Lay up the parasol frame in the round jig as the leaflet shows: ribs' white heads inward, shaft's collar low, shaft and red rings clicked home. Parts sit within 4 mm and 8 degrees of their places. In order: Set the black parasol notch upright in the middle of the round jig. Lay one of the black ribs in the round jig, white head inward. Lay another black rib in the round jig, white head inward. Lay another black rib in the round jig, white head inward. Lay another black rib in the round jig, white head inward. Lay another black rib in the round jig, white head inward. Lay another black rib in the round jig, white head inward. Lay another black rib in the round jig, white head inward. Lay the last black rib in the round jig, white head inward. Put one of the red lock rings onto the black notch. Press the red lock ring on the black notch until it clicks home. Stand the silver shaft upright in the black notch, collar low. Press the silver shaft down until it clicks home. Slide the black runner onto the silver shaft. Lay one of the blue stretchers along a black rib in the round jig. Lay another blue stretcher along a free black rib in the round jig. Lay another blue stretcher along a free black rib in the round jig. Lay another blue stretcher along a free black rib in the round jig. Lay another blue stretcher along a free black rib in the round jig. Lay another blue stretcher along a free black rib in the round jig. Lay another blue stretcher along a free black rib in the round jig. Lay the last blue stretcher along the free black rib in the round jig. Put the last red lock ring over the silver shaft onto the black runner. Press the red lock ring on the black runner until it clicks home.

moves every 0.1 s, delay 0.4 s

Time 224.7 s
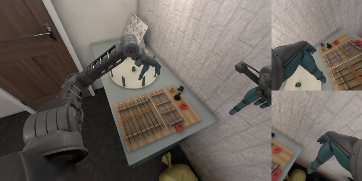C551 R597587299500600499592500539096t515488623i521606624m504606625r487607622e564553200 L518608363500600501408500461096t515512623i521394624m504394625r487393622e421609344

hold
B500500495
B500500481
B500500463
B500500446
B500500435
B500500431
B500500434
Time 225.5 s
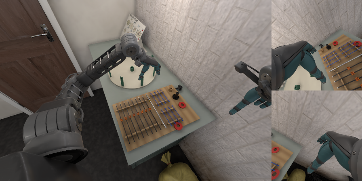C551 R599587295500600499593500536096t515488623i521606624m504606625r487607622e564553197 L522608361500600501407500464096t515512623i521394624m504394625r487393622e425609345

B500500443
B500500457
B500500476
hold
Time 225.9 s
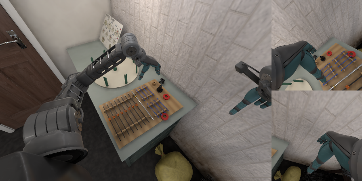C551 R601585293500600500594500535096t515488623i521606624m504606625r487607622e564551195 L525607360500600501406500465096t515512623i521394624m504394625r487393622e427608346

hold
hold
hold
hold
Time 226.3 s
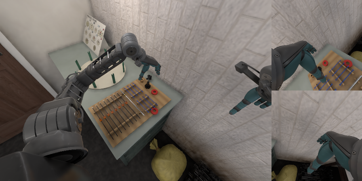C551 R601583302500600500592500539096t515488623i521606624m504606625r487607622e568550203 L522605366500600501408500461096t515512623i521394624m504394625r487393622e425606347

hold
hold
hold
Lr500503501
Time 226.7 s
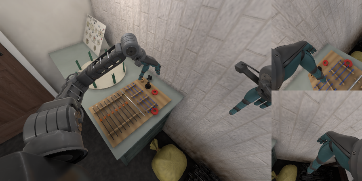C551 R601583303500600499592500539096t515488623i521606624m504606625r487607622e569550203 L521605366500600501408500461096t515512623i521394624m504394625r487393622e424606347

Li501500500m501500500r500525500
Li502500500m502500500r501555484
Lr502559458
Li502500500r503539446
Lr502512463
Lr501502483
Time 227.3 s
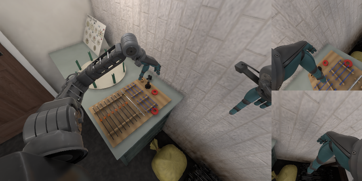C551 R601583303500600499592500539096t515488623i521606624m504606625r487607622e569550203 L521605366500600501408500461096t515512623i522395624m505394625r488421621e424606347

Lr500500495
R499500499 L500500501500499500500t500494501i500509501m500507500
R495500494 L501500506501496500500t500488501i500515501m500512500
R490500487 L503501512501491501500t500487501i500514500m500512500
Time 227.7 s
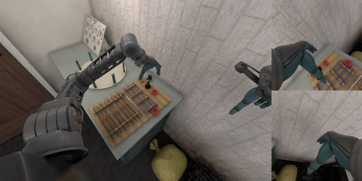C551 R601583303500600499592500539096t515488623i521606624m504606625r487607622e569550203 L521605366500600501408500461096t515512623i524395624m506394625r490459569e424606347

R483500476 L505505521502484502500t500487500i500511500m500512500
R476500467 L507512529503478502500t500489500i500505500m500511500
R472500462 L508520535504474502500t500494500i500505500m500505500
R470500460 L509526538503472503500t500498500i500501500
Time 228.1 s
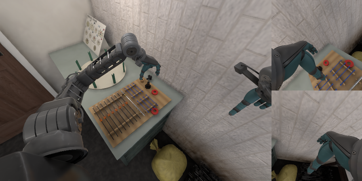C551 R599583300500600500592500539096t515488623i521606624m504606625r487607622e570549200 L522605368499600502410500456080t515502624i524409625m506404625r490459566e425605347

R469500459 L510531541503472504500t500489500i500506500m500504500r500500499
R469499459 L509533543503472504500t500498500i500501500m500501500r500501500
R469500459 L509536543503472504500t500489499i499506500m500506499r500500498
R469500459 L510539541503472504500t500504500i500498500m501500500r500500501
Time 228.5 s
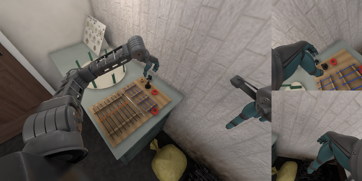C551 R588583286501600500592499539096t515488623i521606624m504606625r487607622e575548186 L525612381495600504430499428063t515492624i524415625m506413625r490459566e427598351

R469500459 L512541540502472504500
R470500459 L512541539502472504500r500500501
R470500459 L511539537502475504500
R469500460 L509536532502479504500
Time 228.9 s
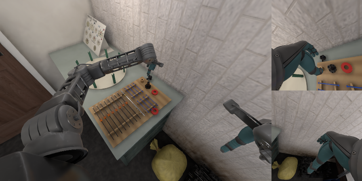C551 R576583270501600500592499539096t515488623i521606624m504606625r487607622e577547173 L528626399488599504463499407051t515484624i523419625m506417625r490460565e438599354

R470500461 L506527523501486503500
R473501465e496493476 L504518513500492501500
R479500473e493487480 L502509506500497500500
R486500482e494488486
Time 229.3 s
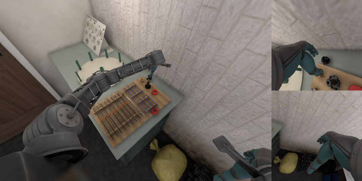C551 R563583254500600500592500539096t515488623i521606624m504606625r487607622e578547161 L532641414482598500498500400060t515490624i524416625m507416625r490460566e458606351

R493500491
hold
hold
hold
